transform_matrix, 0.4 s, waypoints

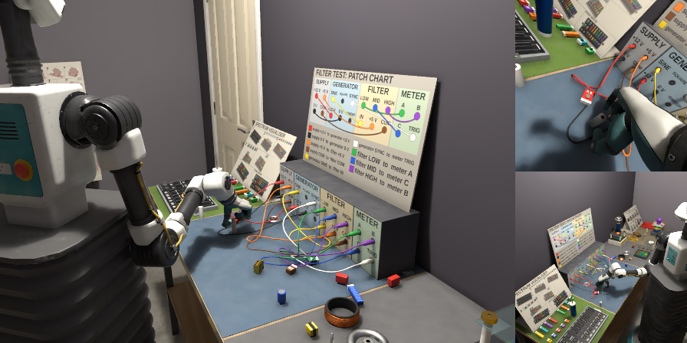R 464 -284 31, 6 12 -99, 91 -42 0, 25, tips 17 19 106, 16 74 108, 7 43 74, -10 40 66, -21 39 59. Base. Camera -703 -717 637, 91 27 -32, 27 -96 -3
matrix: 0.417 0.907 0.060 0.464 0.898 -0.422 0.125 -0.284 0.138 0.002 -0.990 0.031; gripper: 0.025; thumb: 0.017 0.019 0.106; index: 0.016 0.074 0.108; middle: 0.007 0.043 0.074; ring: -0.010 0.040 0.066; little: -0.021 0.039 0.059
base: 0.000 0.000 0.000

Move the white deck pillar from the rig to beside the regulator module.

matrix: 0.374 0.925 0.062 0.446 0.913 -0.379 0.150 -0.285 0.162 0.001 -0.987 0.112; thumb: 0.017 0.019 0.107; index: 0.016 0.075 0.108; middle: 0.007 0.044 0.074; ring: -0.010 0.040 0.065; little: -0.021 0.040 0.059
